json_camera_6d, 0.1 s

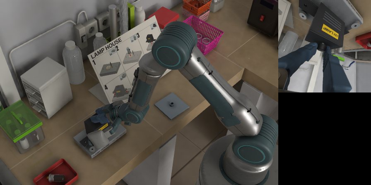R -182 108 1478, -70 17 69, -43 68 -60, 23. Camera 1328, 0 -66 -75
{"arm": {"position": [-0.182, 0.108, 1.478], "rotation": [0.573, 0.717, 0.398, -0.430, 0.676, -0.599], "gripper": 0.023}}

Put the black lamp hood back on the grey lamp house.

{"arm": {"position": [-0.182, 0.111, 1.482], "rotation": [0.574, 0.716, 0.398, -0.430, 0.677, -0.598], "gripper": 0.001}}
